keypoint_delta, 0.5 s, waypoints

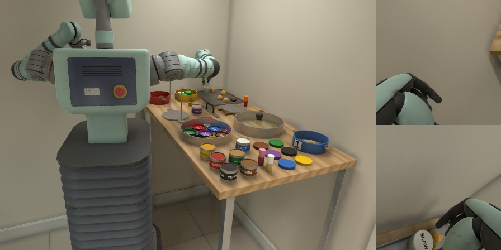R 127 431 1751, -7 100 5, 56 0 83, 27, tips 12 12 104, 12 67 105, 5 37 62. L -505 286 1430, 1 100 0, -4 0 -100, 28, tips 13 -12 104, 13 -67 106, 6 -37 62. Base. Camera 503, 1 38 92, 100 -3 0

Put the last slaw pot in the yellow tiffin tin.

R504505503497500499505500504t500498500i500501500m500500499 L500500499500500496500500505t500500500i500500500m500500500 B500500500
